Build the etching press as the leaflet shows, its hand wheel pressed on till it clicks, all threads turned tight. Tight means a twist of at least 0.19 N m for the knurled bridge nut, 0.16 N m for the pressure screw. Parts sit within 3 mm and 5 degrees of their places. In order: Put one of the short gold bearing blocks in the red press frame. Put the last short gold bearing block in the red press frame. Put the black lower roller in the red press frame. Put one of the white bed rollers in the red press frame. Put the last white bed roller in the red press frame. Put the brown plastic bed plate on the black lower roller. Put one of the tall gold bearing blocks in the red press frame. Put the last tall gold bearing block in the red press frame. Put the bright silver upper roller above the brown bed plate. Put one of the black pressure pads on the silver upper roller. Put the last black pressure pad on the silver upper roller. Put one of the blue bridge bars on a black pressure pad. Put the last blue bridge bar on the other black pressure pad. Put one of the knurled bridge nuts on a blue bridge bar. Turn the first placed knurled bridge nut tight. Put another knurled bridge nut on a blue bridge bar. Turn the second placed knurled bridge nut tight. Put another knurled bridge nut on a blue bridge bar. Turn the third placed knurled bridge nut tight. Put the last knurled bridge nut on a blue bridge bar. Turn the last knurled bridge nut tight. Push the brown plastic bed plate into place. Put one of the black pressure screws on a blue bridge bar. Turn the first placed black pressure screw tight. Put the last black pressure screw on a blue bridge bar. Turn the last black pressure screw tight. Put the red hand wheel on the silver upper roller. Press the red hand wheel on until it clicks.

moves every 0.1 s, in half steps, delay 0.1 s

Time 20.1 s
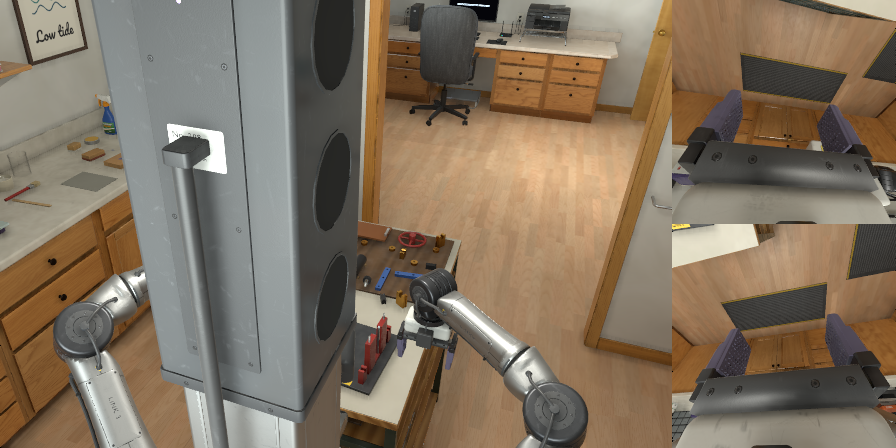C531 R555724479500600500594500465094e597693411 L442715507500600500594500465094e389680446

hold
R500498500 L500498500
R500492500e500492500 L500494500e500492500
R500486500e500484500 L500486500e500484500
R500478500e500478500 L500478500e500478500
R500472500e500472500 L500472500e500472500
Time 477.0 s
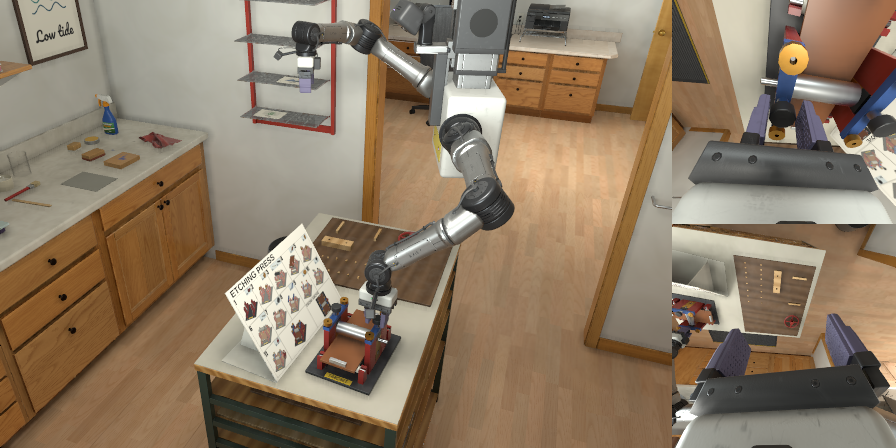C531 R478650730500600500505500600094e530619792 L535765557501600499406501533034e597666550

L500500500500386500500
L500500500499386502500
L500500500499394502500
L502500501500432500500
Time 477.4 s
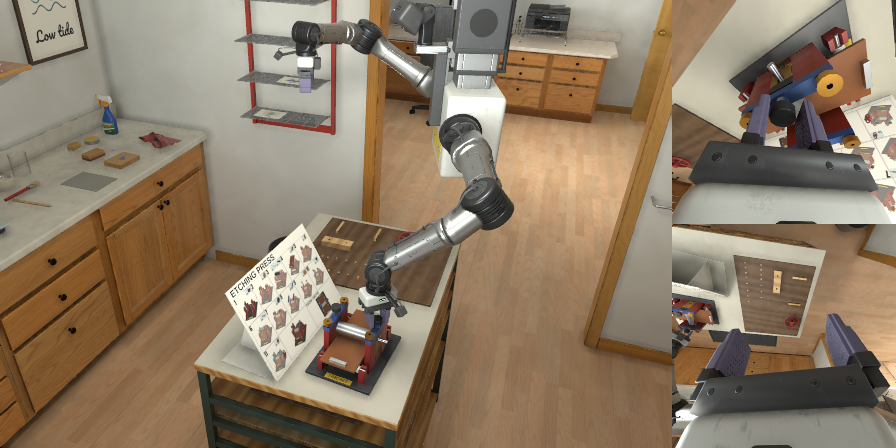C531 R478650730500600500505500600094e530619792 L535765557501600500412501452034e596666550

hold
L500500500500496500500
L500500500500500500466
hold
hold
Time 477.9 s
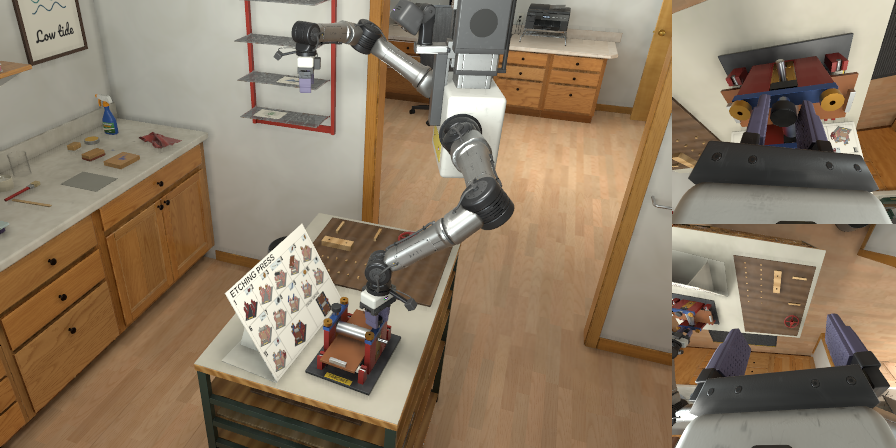C531 R478650730500600500505500600094e530619792 L535765557501600500430500428034e597666550

hold
hold
hold
L498500499500508500500
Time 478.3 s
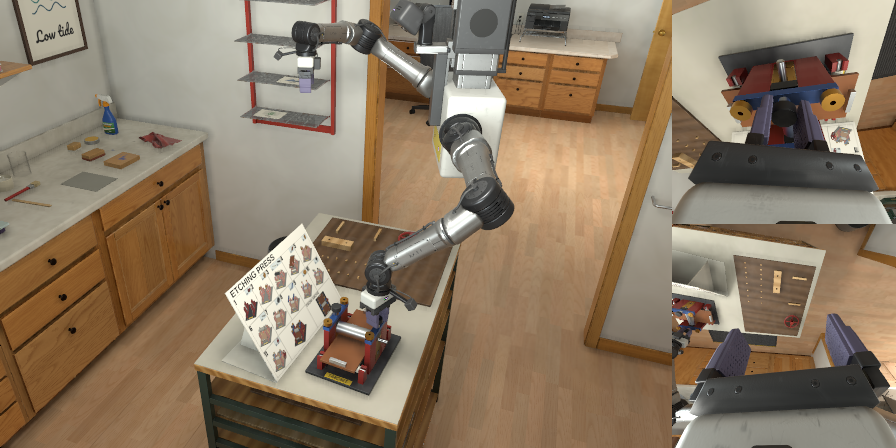C531 R478650730500600500505500600094e530619792 L535765557501600500430501428028e597666550

Re500500500 L498500499500546500500e504506499
L498500499500588500500
L498500499500610500500
L498500499500614500500
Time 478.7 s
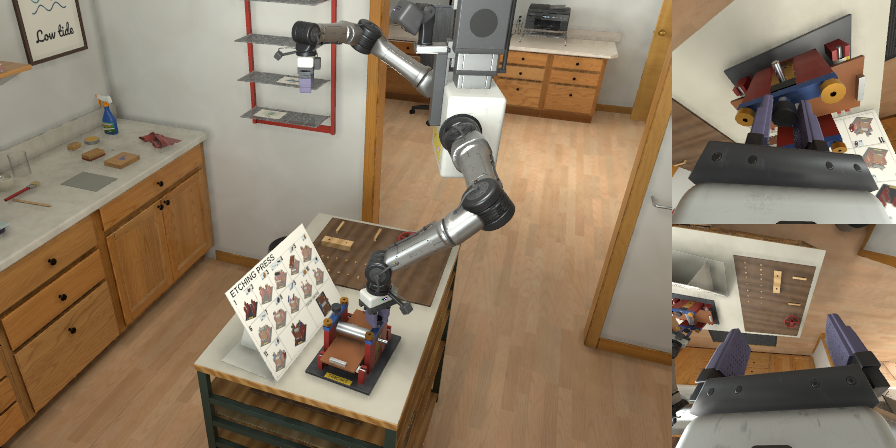C531 R479650730500600500505500600094e530619792 L535765557501600500411501454028e597666550

L498500499500616500500
L498500499500616500500
L498500499500616500500
L496500499500614500500
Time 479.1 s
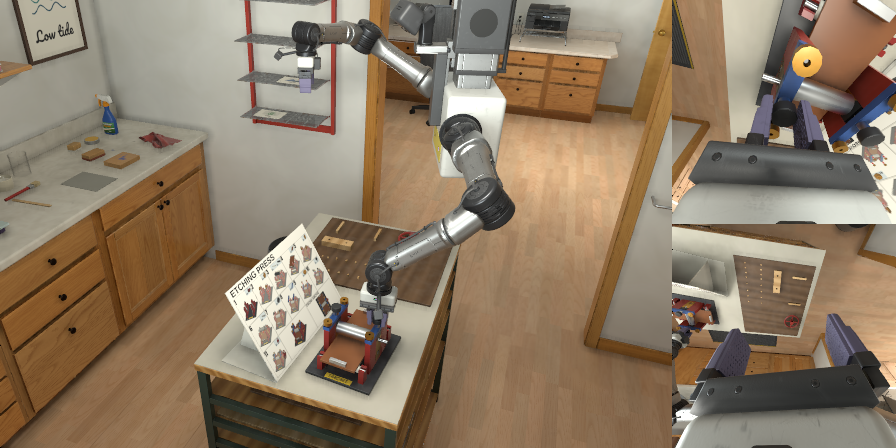C531 R479650730500600500505500600094e530619792 L536765557501600499406501535028e597666550

L496500499500614500500
L496500499500616500500
L496500499500616500500
L496500501500614500500
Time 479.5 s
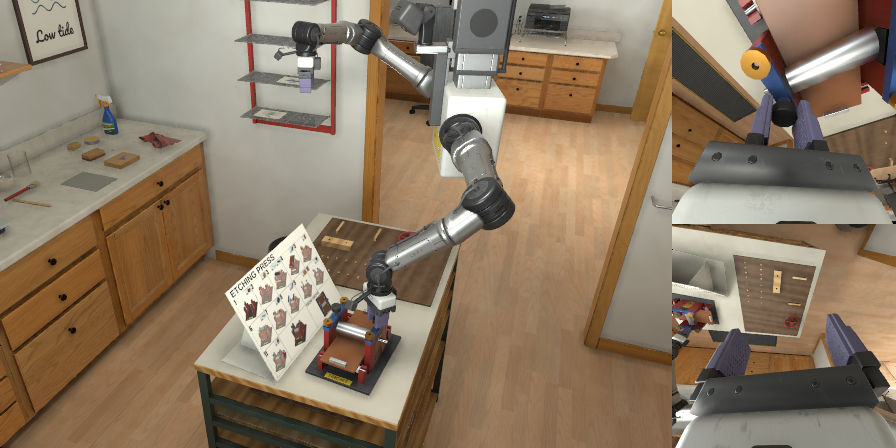C531 R479650730500600500505500600094e530619792 L536765557501600500463501593028e597666550

L496500501500614500500
L496500501500614500500
L496500501500616500500
Re500500500 L496500501500616500500e503506499
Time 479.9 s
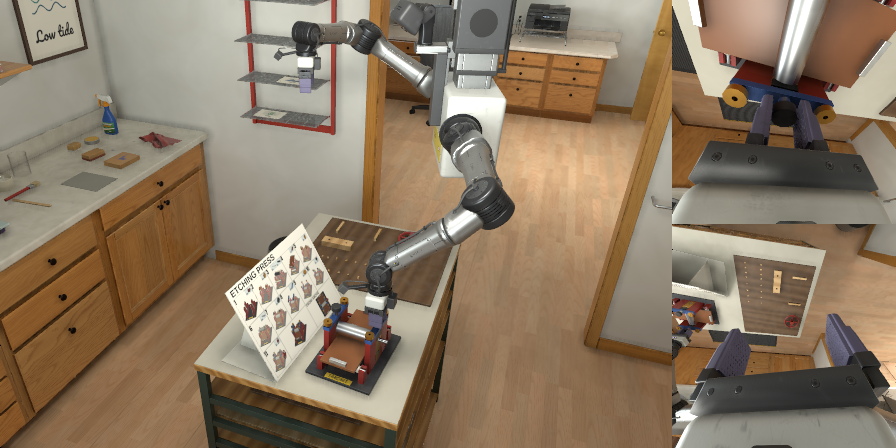C531 R479650730500600500505500600094e530619792 L536765556501600500544500590028e597665550

L496500501500614500500
L497500503500614500500
L497500503500616500500
L497500503500616500500
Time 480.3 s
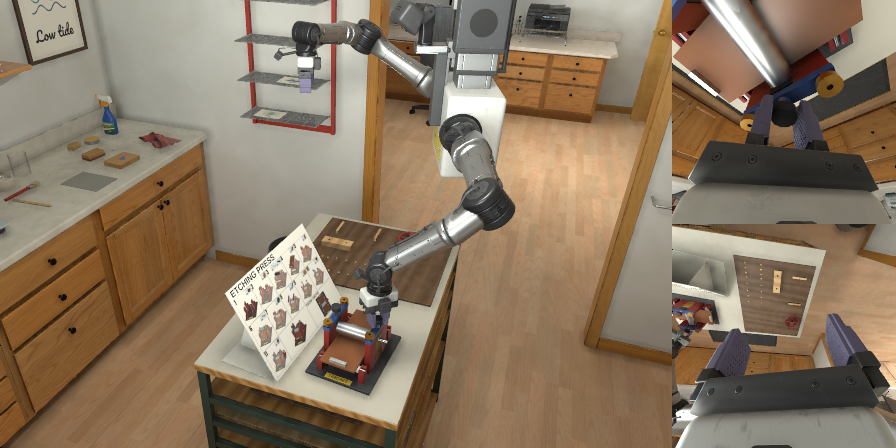C531 R479650730500600500505500600094e530619792 L536765556501600499596500528028e597666550

L497500503500616500500
L497500503500614500500
L497500501500614500500
L499500502500616500500
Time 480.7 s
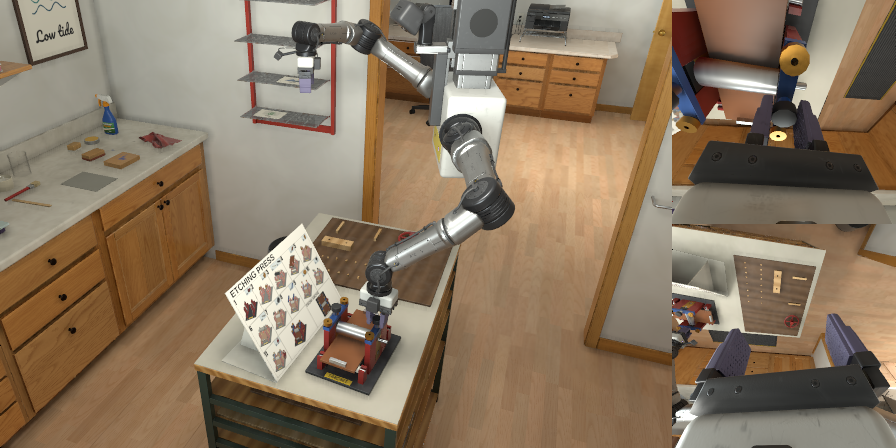C531 R479650730500600500505500600094e530619792 L535765556500600499585499447028e597666550

L499500502500616500500
L499500502500606500510
L499500502500566500506
L499500502500526500500
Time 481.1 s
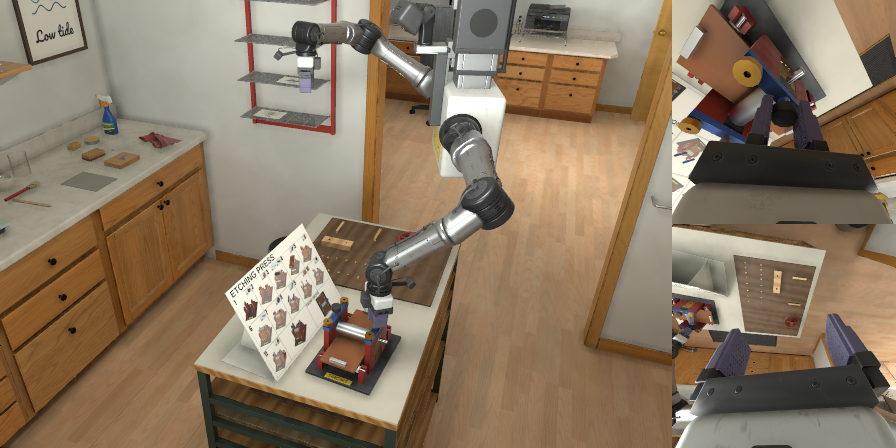C531 R478650730500600500505500600094e530619792 L535765557500600500519500402028e597665550

hold
hold
hold
hold
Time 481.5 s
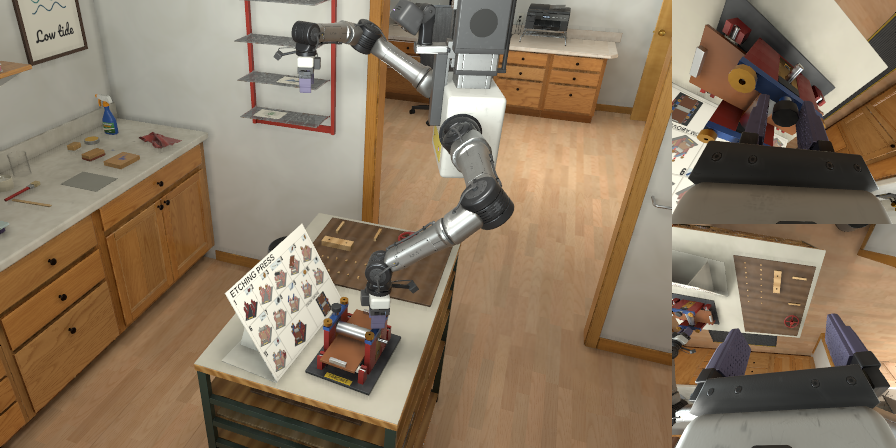C531 R478650730500600500505500600094e530619792 L535765557500600500507500400034e596665550

hold
L501500498500454500500
L501500498500408500500
L500500500501388498500
Re500500500 L500500500503386499500e504506499
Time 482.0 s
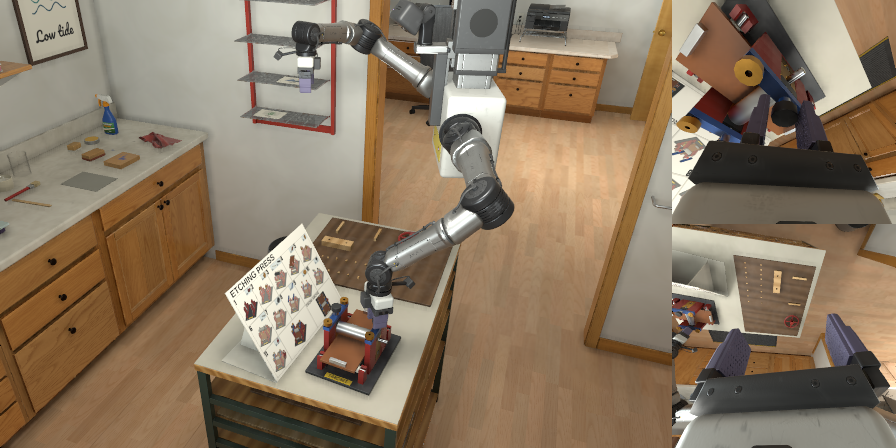C531 R478650730500600500505500600094e530619792 L535765557500600500539500408034e596665550

L500500500500386500500
L498500499500386500500
L499500502500386500500
L499500502500386500500
